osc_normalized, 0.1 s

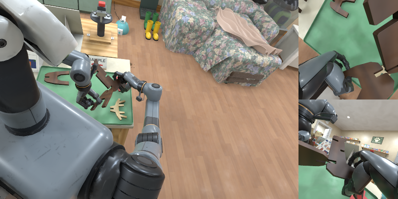R 569 128 105, -18 64 -75, 27 76 59, 20, tips 16 20 108, 26 73 108, 6 40 68, -13 38 63. L 398 126 92, 20 -68 -70, 24 -66 71, 7, tips 16 -26 108, 25 -61 110, 6 -40 68, -13 -38 63. Base. Camera -33 -210 872, 63 14 -77, 48 -84 24

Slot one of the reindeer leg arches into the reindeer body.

[0.000, 0.000, 0.000, 0.000, 0.000, 0.000, 0.88, 0.000, 0.000, 0.000, 0.000, 0.000, 0.000, 0.000, 0.000, 0.000, 0.000, 0.000, 0.000, -0.007, 0.004, -0.008, 0.000, 0.000, 0.000, 1.00, 0.000, 0.000, 0.000, 0.000, 0.000, 0.000, 0.000, 0.000, 0.000, 0.000, 0.000, 0.000, 0.000, 0.000, 0.000]
